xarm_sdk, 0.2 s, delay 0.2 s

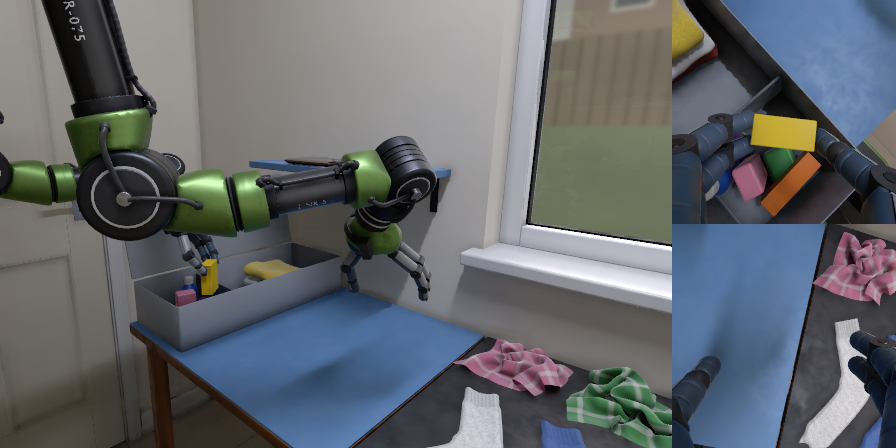R 492 -380 202, 44 0 -90, 28 -95 14, 109, tips 0 -64 145, 12 63 147, -12 63 146. L 412 66 161, 31 -33 -89, -75 -67 -1, 44, tips 0 30 145, 12 -31 147, -12 -31 146. Base. Camera -89 -759 467, 74 64 -22, 66 -76 1
right.set_servo_cartesian([491.6, -379.6, 201.7, 171.3, -24.7, 20.2])
right.set_gripper_position(736)
right.move_thumb(0.0, -63.7, 145.2)
right.move_index(11.5, 62.8, 146.9)
right.move_middle(-11.5, 62.7, 146.3)
left.set_servo_cartesian([412.4, 65.8, 161.2, -179.6, -27.0, -48.4])
left.set_gripper_position(297)
left.move_thumb(0.0, 30.4, 145.0)
left.move_index(11.5, -30.7, 146.5)
left.move_middle(-11.5, -30.8, 146.4)
base.move(0.0, 0.0, 0.0)

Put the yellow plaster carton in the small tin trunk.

right.set_servo_cartesian([491.4, -378.9, 201.9, 171.4, -24.7, 20.2])
right.set_gripper_position(740)
right.move_thumb(0.0, -63.9, 145.1)
right.move_index(11.5, 63.3, 146.7)
right.move_middle(-11.5, 62.6, 146.2)
left.set_servo_cartesian([412.6, 66.5, 154.7, -179.4, -27.0, -48.4])
left.set_gripper_position(198)
left.move_thumb(0.0, 18.1, 141.8)
left.move_index(11.5, -20.1, 144.0)
left.move_middle(-11.5, -20.1, 143.8)
